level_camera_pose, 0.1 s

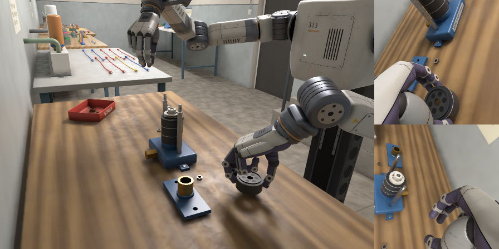R -109 141 828, 0 100 0, -25 0 -97, 26, tips 15 27 124, 24 67 125, 6 67 125, -10 40 66, -21 39 60. L 147 335 513, 0 100 1, 94 0 -35, 51, tips 15 -14 124, 24 -79 125, 6 -80 125, -10 -40 59, -21 -39 54. Base. Camera 1136, 1 38 92, 100 -3 0
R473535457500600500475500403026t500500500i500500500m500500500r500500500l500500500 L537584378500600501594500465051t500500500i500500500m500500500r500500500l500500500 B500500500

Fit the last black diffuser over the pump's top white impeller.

L534572381500600501594500465036t502477496i499512498m500511498r500500499l500499499
